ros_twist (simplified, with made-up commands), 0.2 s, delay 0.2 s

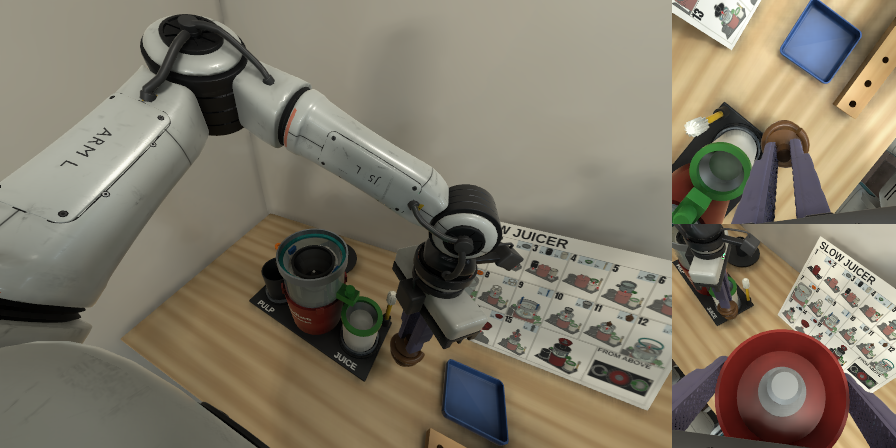R 296 -275 408, 44 36 -82, 64 -77 0, 123. L 371 8 181, -1 0 -100, -72 -69 0, 15. Base. Camera 147 39 585, 70 35 -62, 45 -89 0

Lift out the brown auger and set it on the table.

right_twist: {linear: {x: 0.000, y: 0.000, z: 0.000}, angular: {x: 0.00, y: 0.00, z: 0.00}}
right_gripper: {position: 0.113}
left_twist: {linear: {x: -0.013, y: -0.034, z: -0.179}, angular: {x: 0.00, y: 0.00, z: 0.00}}
left_gripper: {position: 0.009}
cmd_vel: {linear: {x: 0.000, y: 0.000}, angular: {z: 0.00}}
